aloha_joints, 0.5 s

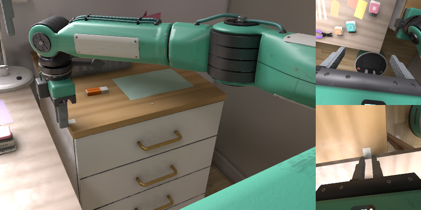R joints 82 -2 -89 42 84 -85 135, 752 25 10, 0 1 -100, -100 2 0, 17. L joints 110 29 -96 77 106 -97 48, 673 169 271, 0 0 -100, 0 -100 0, 110. Torso joints 549. Camera 126 163 442, 71 -47 -52, -51 -86 6
[1.920, 0.509, -1.680, 1.347, 1.852, -1.698, 0.841, 1.00, 1.436, -0.030, -1.549, 0.729, 1.463, -1.475, 2.357, 0.15, 0.549]

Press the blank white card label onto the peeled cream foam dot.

[1.920, 0.508, -1.680, 1.348, 1.852, -1.698, 0.842, 1.00, 1.471, 0.027, -1.550, 0.807, 1.488, -1.502, 2.375, 0.14, 0.549]
